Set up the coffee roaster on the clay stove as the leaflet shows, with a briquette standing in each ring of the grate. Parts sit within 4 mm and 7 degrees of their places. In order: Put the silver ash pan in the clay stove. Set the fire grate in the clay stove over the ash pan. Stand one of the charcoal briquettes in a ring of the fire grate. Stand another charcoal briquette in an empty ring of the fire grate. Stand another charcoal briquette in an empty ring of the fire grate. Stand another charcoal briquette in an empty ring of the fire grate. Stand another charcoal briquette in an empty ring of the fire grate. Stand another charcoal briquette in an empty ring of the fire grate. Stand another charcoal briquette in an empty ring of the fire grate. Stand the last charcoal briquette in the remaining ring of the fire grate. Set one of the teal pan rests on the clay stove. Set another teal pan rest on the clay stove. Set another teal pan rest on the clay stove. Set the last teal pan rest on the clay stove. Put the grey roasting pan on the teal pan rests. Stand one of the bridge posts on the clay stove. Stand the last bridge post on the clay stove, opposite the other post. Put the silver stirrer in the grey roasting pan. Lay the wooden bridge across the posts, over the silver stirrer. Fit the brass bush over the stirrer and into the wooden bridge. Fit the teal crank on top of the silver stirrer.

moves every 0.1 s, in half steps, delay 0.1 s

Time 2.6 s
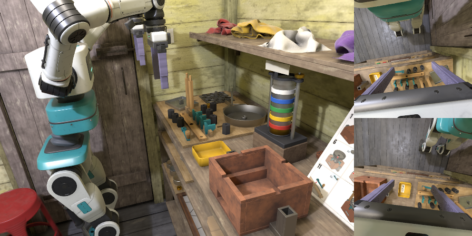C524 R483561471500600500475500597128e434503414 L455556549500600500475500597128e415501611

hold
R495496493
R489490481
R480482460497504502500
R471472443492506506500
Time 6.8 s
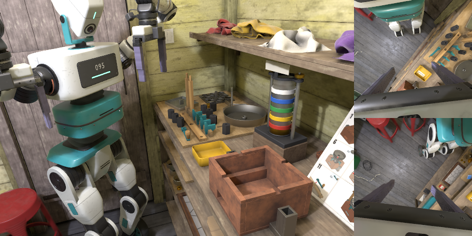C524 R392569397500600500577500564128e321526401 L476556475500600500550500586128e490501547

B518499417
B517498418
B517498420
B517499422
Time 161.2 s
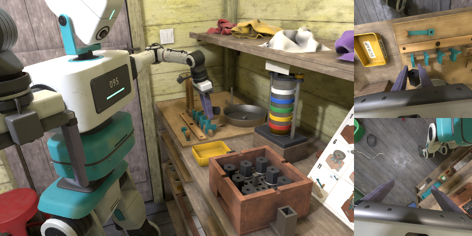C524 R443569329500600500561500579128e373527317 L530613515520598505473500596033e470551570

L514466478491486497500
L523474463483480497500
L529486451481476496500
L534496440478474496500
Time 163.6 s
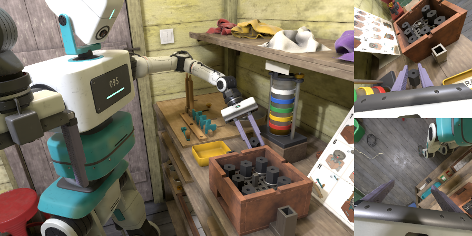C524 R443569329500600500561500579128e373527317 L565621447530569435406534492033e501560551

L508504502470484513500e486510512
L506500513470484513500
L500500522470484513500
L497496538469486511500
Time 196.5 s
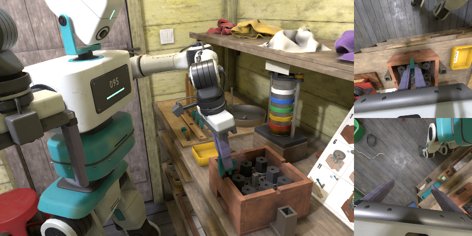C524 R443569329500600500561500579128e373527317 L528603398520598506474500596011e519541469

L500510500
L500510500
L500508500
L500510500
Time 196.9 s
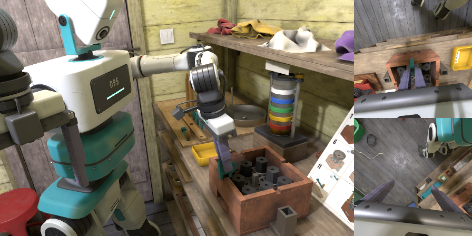C524 R443569329500600500561500579128e373527317 L528605398520598505474500596011e519542470

L500510500
L500510500
L500510500
L500510500
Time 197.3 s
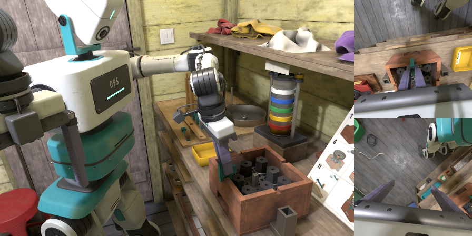C524 R443569329500600500561500579128e373527317 L528607398520598506474500596011e519543470

L500510500
L500510500
L500508500
hold
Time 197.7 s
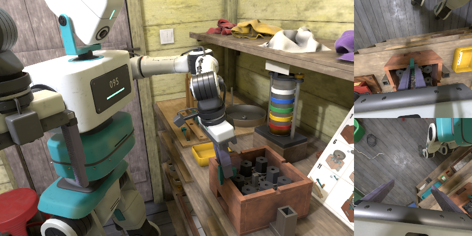C524 R443569329500600500561500579128e373527317 L529610398520598505474500596011e519545470

hold
L500500500
hold
hold
hold
L500500500500500500510
L500500500500500500506
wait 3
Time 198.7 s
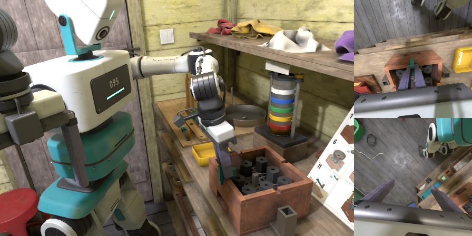C524 R443569329500600500561500579128e373527317 L529610398520598505474500596011e519545470

hold
L500494500
L500480500
L500466500500500500514
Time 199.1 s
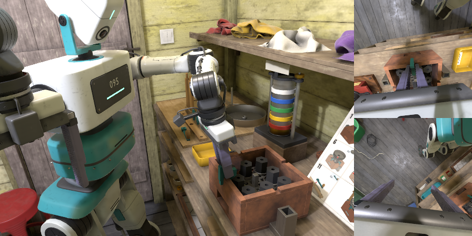C524 R443569329500600500561500579128e373527317 L529608398520598505474500596017e519544470

L500456500
L500456507
L499470527
L499486552
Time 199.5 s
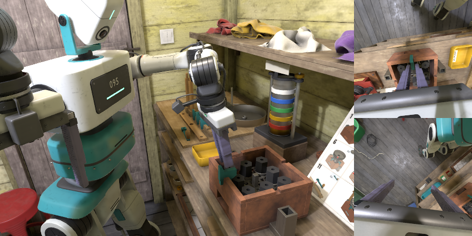C524 R443569329500600500561500579128e373527317 L528600399520598505474500596021e519541470

L500496575
L500500592501500502500e517496585
L499504602501502504500
L498506608502502506500
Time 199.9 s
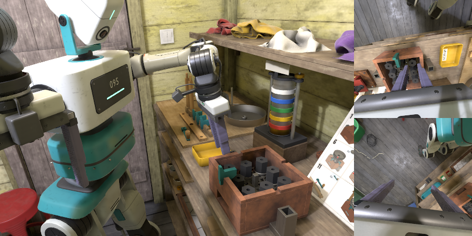C524 R443569329500600500561500579128e373527317 L528599419520598505474501597031e523540491

L499508609502500506500
L501508608500500507500
L501508608501500509500
L501508608501500512500e473512610
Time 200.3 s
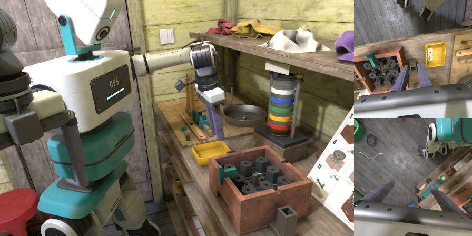C524 R443569329500600500561500579128e373527317 L528600440516599504475500597031e523543509

L503508607497498517500e462510611
L503510604496498519500
L501514604496498522500
L498518603495498521500
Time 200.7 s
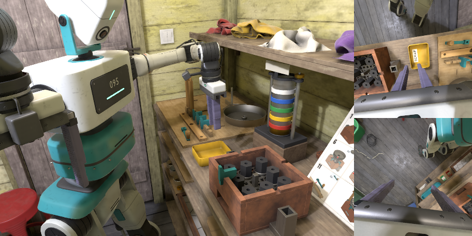C524 R443569329500600500561500579128e373527317 L529602463504600501474500597031e515546533

L496522604495498518500
L496522604496500515500
L496522604497500514500
L493524604498500511500
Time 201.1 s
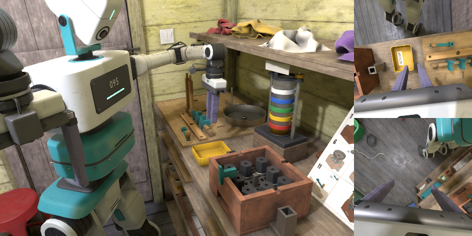C524 R443569329500600500561500579128e373527317 L528608489489599496473501596031e497551555

L493524604498500508500
L493524604500500507500
L493526604500500507500
L493526597500500507500
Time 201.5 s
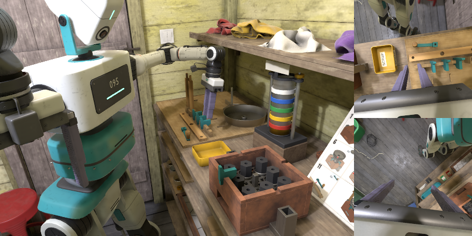C524 R443569329500600500561500579128e373527317 L527612509484599495473501596031e485551563

L494524584
L496520565501500502500
L497514546501500502500
L499510527
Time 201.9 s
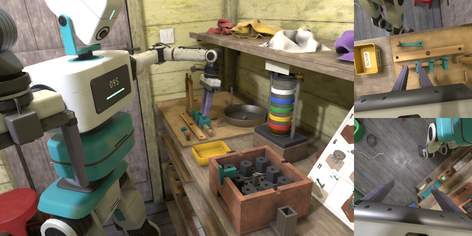C524 R443569329500600500561500579128e373527317 L525617526481598494473501596031e474551569

L500508514
L499506506
hold
L500500500
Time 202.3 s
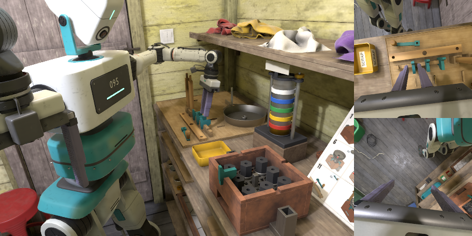C524 R443569329500600500561500579128e373527317 L525619528481598494473500596031e473551569

hold
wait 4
L500516500499500503500
L501532502
L501540502
